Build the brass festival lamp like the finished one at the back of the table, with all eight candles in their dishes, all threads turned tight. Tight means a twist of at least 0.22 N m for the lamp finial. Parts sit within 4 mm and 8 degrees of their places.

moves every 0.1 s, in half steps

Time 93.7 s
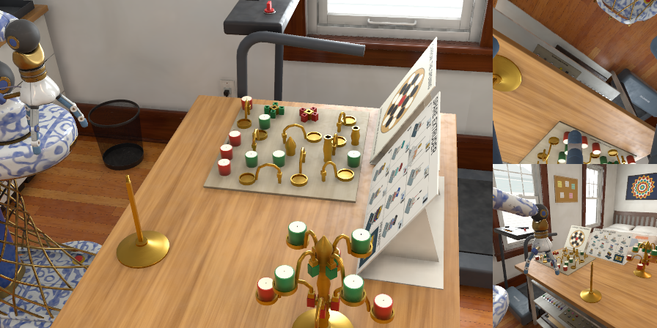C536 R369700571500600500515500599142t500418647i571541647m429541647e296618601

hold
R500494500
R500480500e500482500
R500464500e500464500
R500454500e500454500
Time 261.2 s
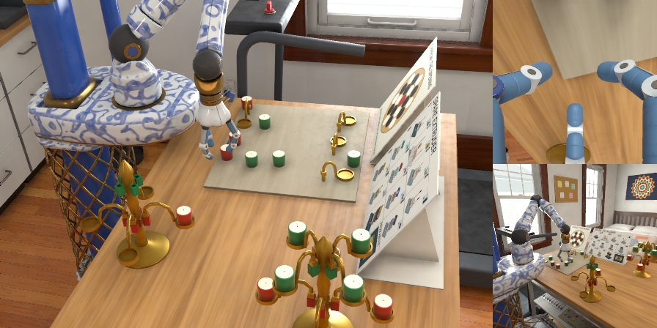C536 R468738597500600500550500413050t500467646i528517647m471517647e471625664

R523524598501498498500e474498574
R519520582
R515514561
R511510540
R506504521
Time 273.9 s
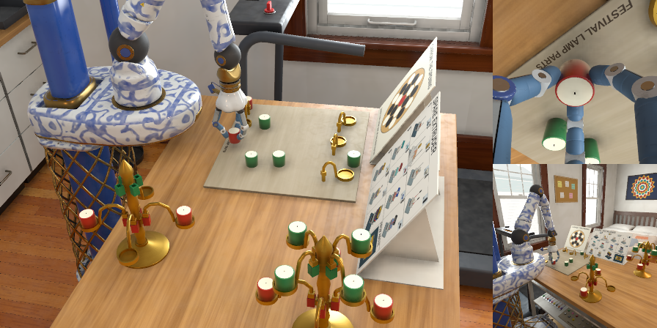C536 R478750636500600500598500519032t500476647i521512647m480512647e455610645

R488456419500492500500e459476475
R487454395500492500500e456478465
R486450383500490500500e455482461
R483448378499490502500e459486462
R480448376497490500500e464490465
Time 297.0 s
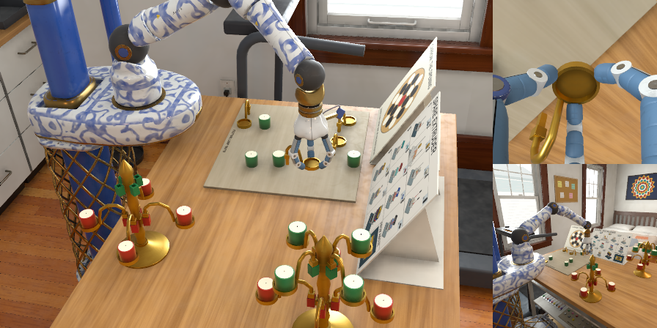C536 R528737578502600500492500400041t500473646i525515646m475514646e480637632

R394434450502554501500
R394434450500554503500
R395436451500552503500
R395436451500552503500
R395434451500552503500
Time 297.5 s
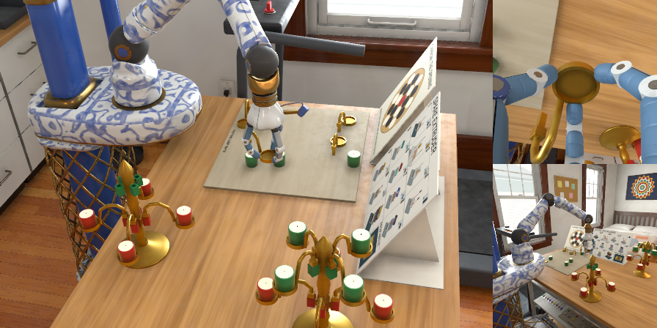C536 R500720565502600500447501415041t500473646i525515646m475514646e468623631

R395434451500552503500e468472492
R394434450500554503500
R397434450500554503500
R397434450500552503500
R394434450500552503500
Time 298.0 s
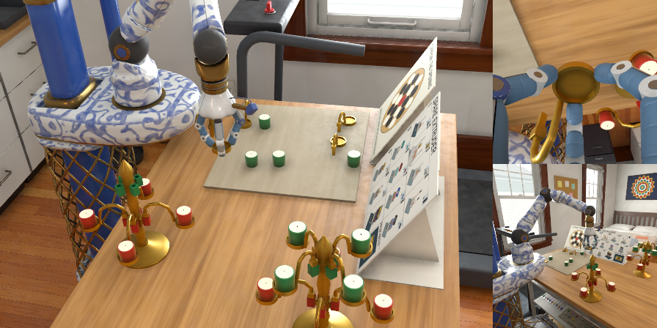C536 R473703552501600500413501450041t500473646i525515646m475514646e459615628

R395436451502552501500
R395436451502552501500
R397436450500552503500
R395440449500552503500
R395446449500552503500
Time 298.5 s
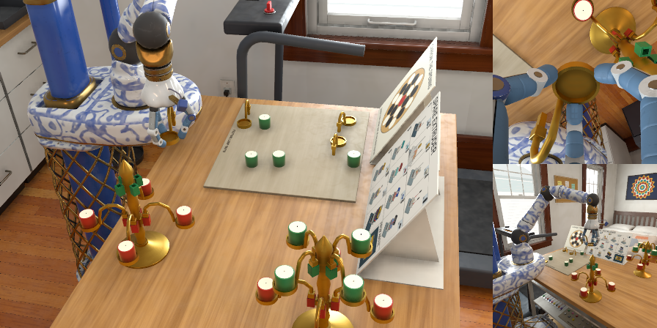C536 R445686538500600500400500496041t500473646i525515646m475514646e451614618

R393462442500554500500
R391478435500556500500e477534420
R391500428499554502500
R397520427499552502500
R409544434499546502500
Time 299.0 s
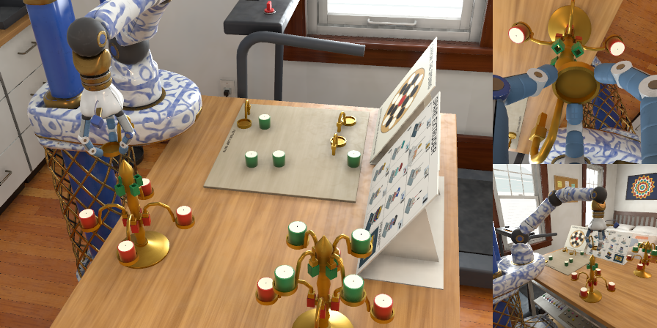C536 R417683521500600501410500545041t500473646i525515646m475514646e443623597

R423564443499538502500
R452574461498526499500
R475574480498514499500
R492562494
R500544497
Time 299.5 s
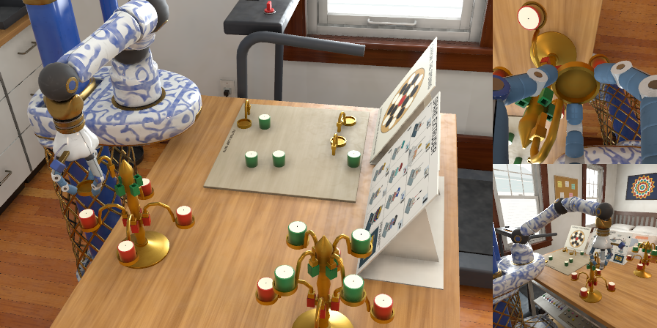C536 R405701512500600501422500563041t500473646i525515646m475514646e438633585

R502522501
R502506501499500502500
hold
R500498500
R499498502
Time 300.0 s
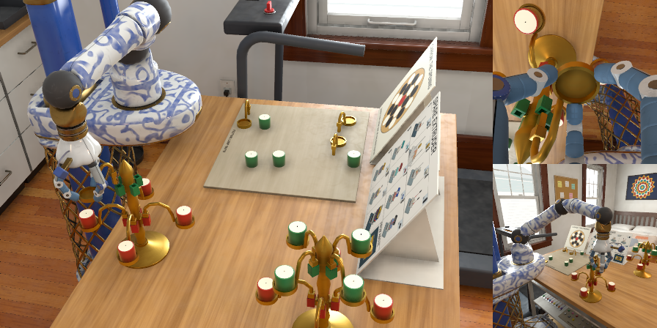C536 R405704511500600500422500563041t500473646i525515646m475514646e439634585

R504504508501500498500
R508512512504502498500
R508514509
R503512505
R502508504
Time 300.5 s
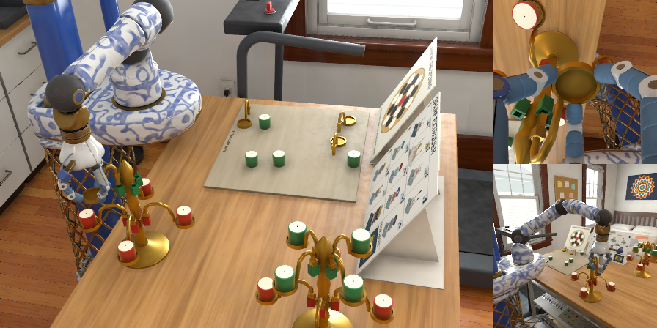C536 R406707513500600502423499563041t500473646i525515646m475514646e440634585

R502506501
R501506498
R500506500
R500504500
hold
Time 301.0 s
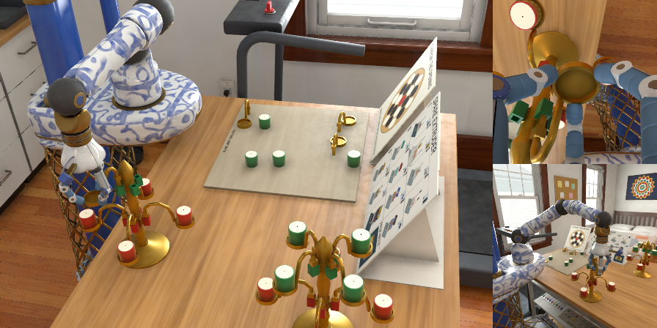C536 R406708514500600502423499563041t500473646i525515646m475514646e441635585

hold
hold
hold
R499508502501502498500e504508498
R500516503
R502520501
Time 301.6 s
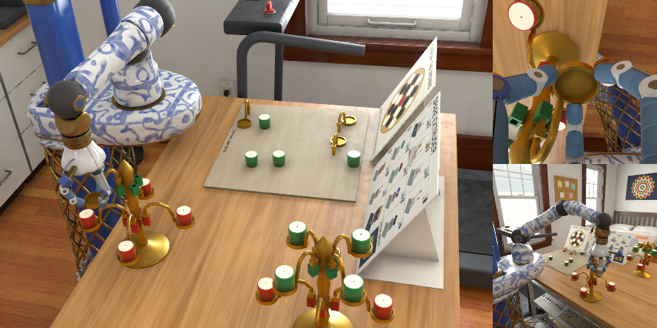C536 R406710514501600502423499564041t500473646i525515646m475514646e441636584

R500518500t500511496i486492494m515492493
R500512500t500504499i495497498m505497498
Rt500499500i500501500m499500500
Rt500499500i501501500m499500500
Rt500498500i501501500m498501500
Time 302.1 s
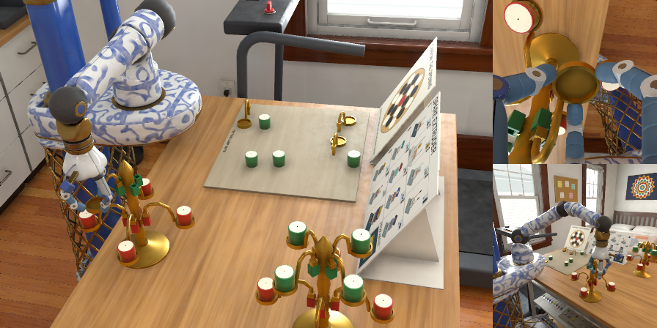C536 R406713514501600502423499564045t500471647i528516646m473515646e441637584

Rt500498500i501501500m498501500
Rt500494500i504503500m495503500
Rt500494500i505503500
Ri503502500
Rt500498500i501500500
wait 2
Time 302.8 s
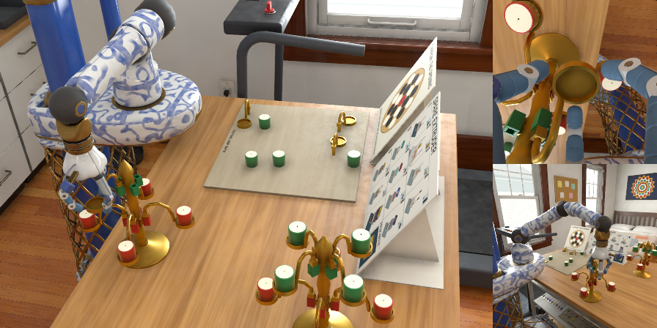C536 R406713514501600502423499564057t500464647i532518646m468518646e441637584

R502478504498498499500
R508456509498496499500t500499500
R527438524500488500500
R545432539500480500500t500499500i501500500m499501500
R563424553499474502500
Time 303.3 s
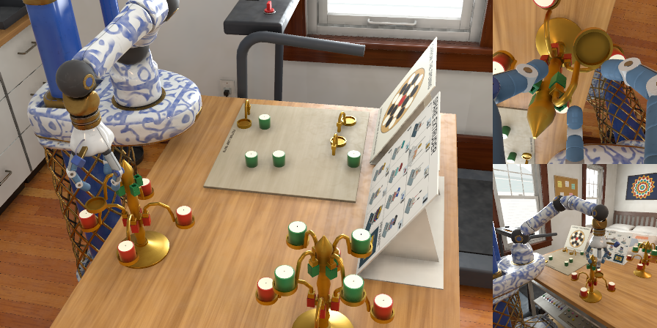C536 R412701518501600501418500557058t500463647i532518646m468518646e444629591

R569418561499470502500t500499500i501501500e533444583
R578422568499466502500
R585436576502464501500
R591460584502462501500
R597484586502462501500
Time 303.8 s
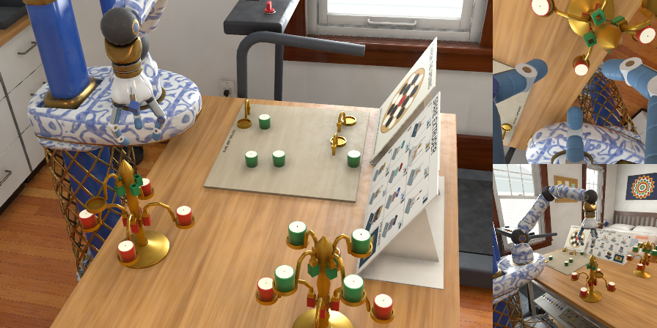C536 R435684539500600499403500526059t500462647i533519646m467519646e450614616

R597510586502464501500
R595528587503466500500e512480584
R595536587503466500500
R594538584501468498500
R594540584501468498500
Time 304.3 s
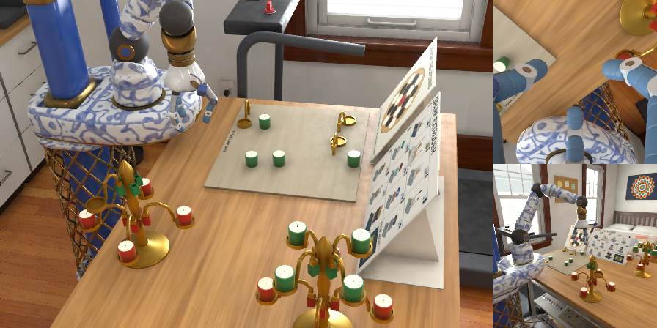C536 R460692562500600499400500495060t500462647i533519646m467519646e452609639

R591540584501468498500
R593542585500468500500
R593540585500468500500
R594540584501468498500
R593540583501466498500
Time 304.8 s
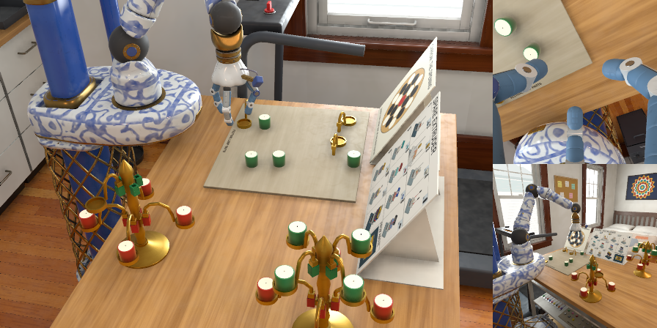C536 R485703585500600500406499466060t500462647i533519646m467519646e454609653

R591540584501466498500
R591540584501468498500e527524537
R591540584501468498500
R594540584501468498500
R593540583501468498500
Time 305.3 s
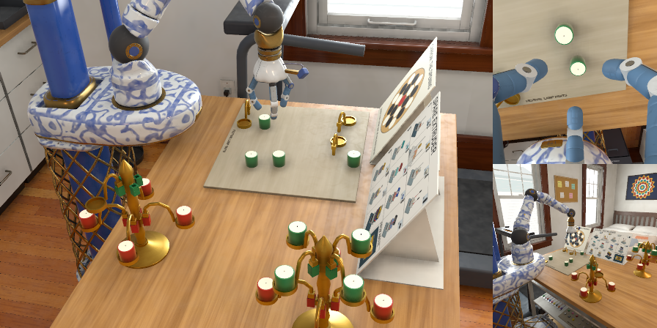C536 R509714608499600500421499439060t500462647i533519646m467519646e461615663

R593540583501468498500
R594540584501468498500
R594540584501468498500
R594540584501468498500
R594540581500468497500
